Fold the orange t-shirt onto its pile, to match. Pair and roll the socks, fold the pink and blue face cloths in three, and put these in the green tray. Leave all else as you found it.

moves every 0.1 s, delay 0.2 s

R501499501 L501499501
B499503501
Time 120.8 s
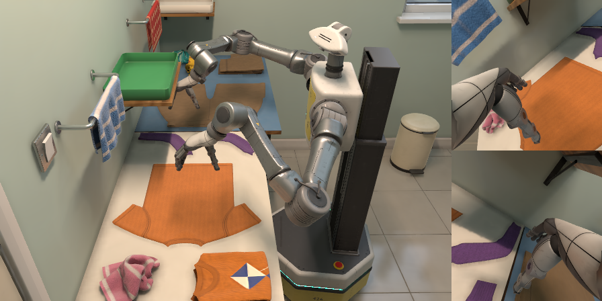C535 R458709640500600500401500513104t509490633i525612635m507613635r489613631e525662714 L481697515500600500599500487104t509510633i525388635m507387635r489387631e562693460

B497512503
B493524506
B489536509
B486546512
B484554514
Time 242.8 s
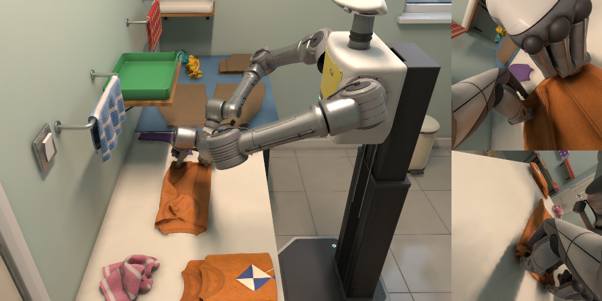C535 R482743579469595499500499400000t517540631i518561632m507547574r489544566e549668668 L455743578469595500499500400009t516467633i517431635m507453579r489457571e505659482

R501503499t500509498i501492498m500500497r500501497 L501502498t500489496i501509497m500500497r500500497
R501503498t500510498m500500497r500501497 L501502498t500491498m500500497r500500497
R501503498t500511497i501491497m500501497r500501498 L501502497t500491497m500500497r500500497
R500504498t500512497 L501502496t500490497i501509497m500500497r500499497
R500504497t501512497i502491497r500502499 Lt500490497m500500497r500499497
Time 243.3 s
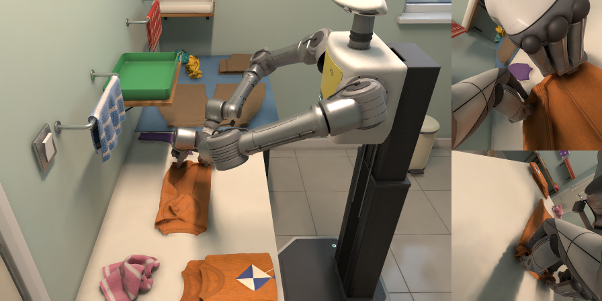C535 R482743578469595499500499400000t517539632i518559633m508547570r489545562e549669668 L455743577469595500499500400000t517458632i518439633m507453573r489457565e505659481

Rt501512496m499501499 L501502497t500490497i502510497m500500497
R501504497t501512496i502490497 L501503496t500490497m500499497r500499498
Rt500513496 L501503496t500490497i502511497
R502504497t500513496 L501503496t500490496r500498499
Rt501514496i502489496 L501503496t500489496i501512496
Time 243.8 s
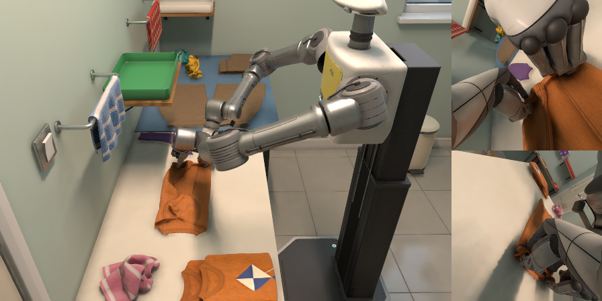C535 R482743577469595499500499400000t517540633i518559633m507549568r489547560e548669667 L455743577469595501498500400000t517457632i518438633m507452568r489455561e505659480

R501504498t501514495 Lt501488496i502512496
Rt501514495i501489496 Lt501488496
Rt501514495 Lt500488496
Rt501514495 Lt501488496i502513495
Rt501514495 Lt500488496
Rt501515495i502488496 Lt500488496
Rt501515495 Lt501488495
Rt501515495 Lt501488495
R501501498501501499500t501516495i502488495 L500500496501499499500t501488495
R500495494503501499500t501516495 L500494493502499499500t501488496
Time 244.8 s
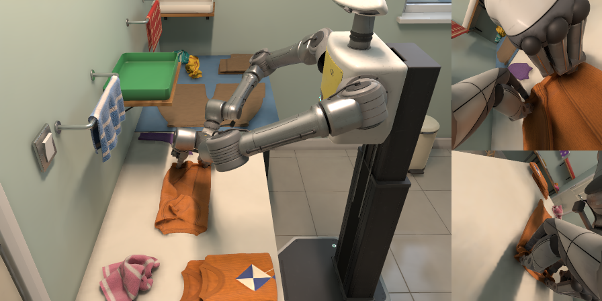C535 R482743577469595499500499400000t517539633i518558634m507549567r489547560e548670667 L455743576469595501499500400000t517457632i518439634m507452568r489453561e505659480

R499489491504500499500t501516495 L499488491502499499500t500488496
R500484490504500499500t501516494i502487495 L500484491503499499500t500488495
R501482489505500499500t501516494 L501482489503500499500t500488495
R501482486505500499500t501516495 L502483487504500499500t500488495
R500483483505500499500t501516495 L500483484504500499500t500488495
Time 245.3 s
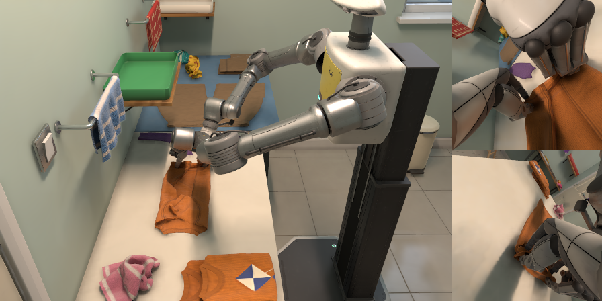C535 R482739574471595504499504400000t517540633i518559634m507549567r489547560e545669665 L454739574471596503500503400000t517457632i518439634m507452568r489453561e504657475

R500484482505501499500t501516494 L500484482504500499500t500488496
R500483482505501499500t502516494i503485494 L500483482504500499500t500488496
R500483482505500499500t502516494 L501484483504500498500t500488496
R501487486504500499500t501516494 L501487487503500499500t500488495
Rt502516494 L502493493502500499500t500488495
